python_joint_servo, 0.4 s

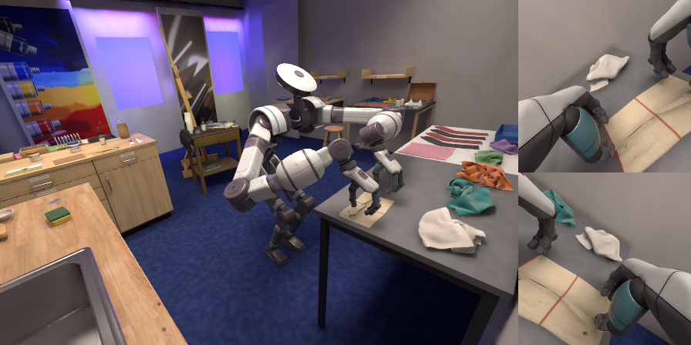R joints 85 53 -37 118 53 -91 42, 726 -259 862, -8 1 -100, 99 7 -8, 39, tips 21 28 153, 30 88 154, 6 88 155. L joints 124 29 -87 112 58 -86 80, 720 -51 860, -9 0 -100, -99 6 9, 39, tips 21 -28 153, 30 -88 154, 5 -88 155. Torso joints 281. Base. Camera 1107 -1068 1407, -72 57 -41, 65 76 -8
right.servo_j([1.484, 0.922, -0.652, 2.059, 0.930, -1.596, 0.727])
right.gripper.move(0.039)
right.move_thumb(0.021, 0.028, 0.153)
right.move_index(0.030, 0.088, 0.154)
right.move_middle(0.006, 0.088, 0.155)
left.servo_j([2.169, 0.504, -1.524, 1.949, 1.012, -1.497, 1.394])
left.gripper.move(0.039)
left.move_thumb(0.021, -0.028, 0.153)
left.move_index(0.030, -0.088, 0.154)
left.move_middle(0.005, -0.088, 0.155)
torso.move(0.281)
base.move(0.000, 0.000, 0.000)

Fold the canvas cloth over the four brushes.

right.servo_j([1.483, 0.925, -0.645, 2.072, 0.856, -1.577, 0.770])
right.gripper.move(0.040)
right.move_thumb(0.022, 0.028, 0.153)
left.servo_j([2.180, 0.478, -1.533, 1.950, 0.939, -1.534, 1.465])
left.move_thumb(0.022, -0.028, 0.153)
left.move_middle(0.006, -0.088, 0.155)
